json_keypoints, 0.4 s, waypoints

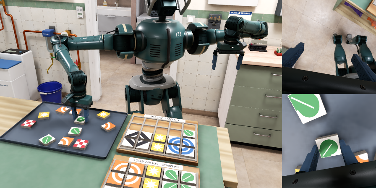R 279 -468 21, 0 -1 -100, -49 -87 1, 47. L 320 241 244, 0 1 -100, -22 -98 0, 110. Base. Camera 1247 -456 640, -85 25 -46, 26 96 3
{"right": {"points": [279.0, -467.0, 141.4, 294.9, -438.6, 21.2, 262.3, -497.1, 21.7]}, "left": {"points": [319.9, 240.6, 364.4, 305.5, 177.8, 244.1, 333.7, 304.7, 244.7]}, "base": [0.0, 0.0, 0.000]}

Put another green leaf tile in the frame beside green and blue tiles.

{"right": {"points": [281.6, -461.7, 165.2, 295.5, -437.3, 45.0, 267.2, -487.9, 45.4]}, "left": {"points": [320.1, 240.5, 364.5, 305.7, 177.6, 244.2, 333.9, 304.5, 244.8]}, "base": [-0.2, -0.1, 0.000]}
